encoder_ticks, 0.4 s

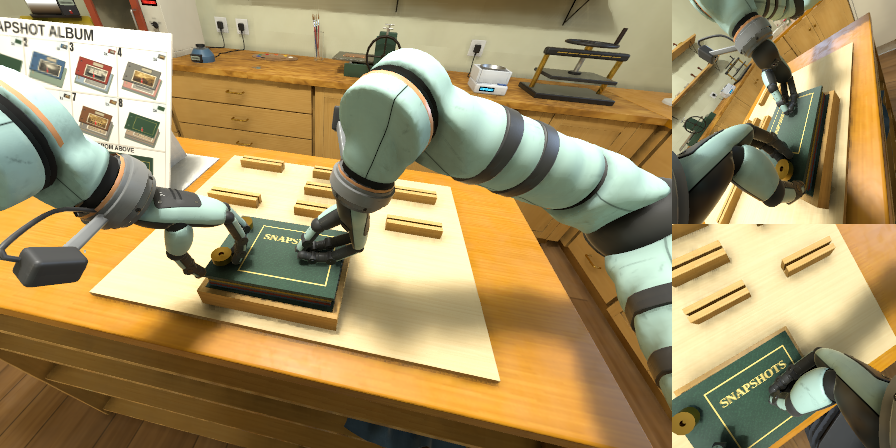R joints 103 55 -54 112 -114 112 -36, 492 -30 78, 12 78 -62, -9 -61 -79, 0, tips 14 34 104, 20 41 105, 5 37 103. L joints 112 74 -69 122 118 -69 38, 485 80 79, 0 0 -100, -53 85 0, 32, tips 13 -18 104, 20 -60 105, 5 -64 106. Torso joints 110. Base. Head -10 23. Camera 254 -16 335, 73 -16 -66, -17 -98 6
3224,2677,1437,3317,752,3318,1638,0,14,34,104,20,41,105,5,37,103,3321,2888,1267,3431,3387,1264,2479,32,13,-18,104,20,-60,105,5,-64,106,110,0,0,2048,1933,2311

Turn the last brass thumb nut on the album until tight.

3219,2678,1439,3318,752,3313,1638,0,13,38,103,19,39,104,5,40,104,3324,2847,1262,3390,3382,1258,2477,29,12,-18,104,19,-60,105,5,-60,105,110,0,0,2048,1934,2311
